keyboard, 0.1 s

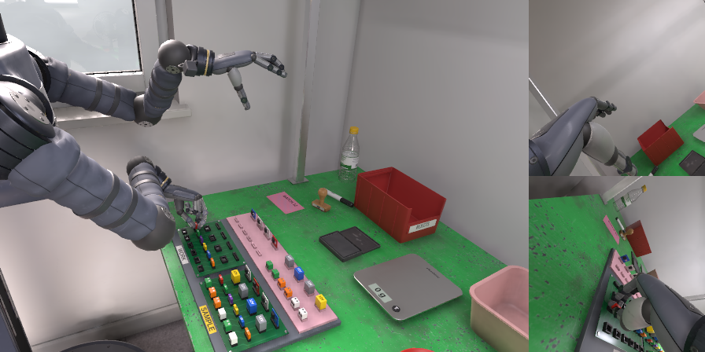R -185 634 899, 26 90 -36, 94 -14 32, 0, tips 10 44 121, 24 53 126, 6 58 127, -10 43 56, -22 42 51. L 7 229 901, 66 74 13, -73 67 -15, 96, tips 15 12 123, 21 -106 124, 4 -106 125, -13 -107 122, -28 -104 102. Base. Camera 1421, 1 46 89, 100 -3 0

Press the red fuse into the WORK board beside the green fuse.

R> d1 r4 w1 thumb -1 -5 4 index 1 2 1 middle 0 3 2
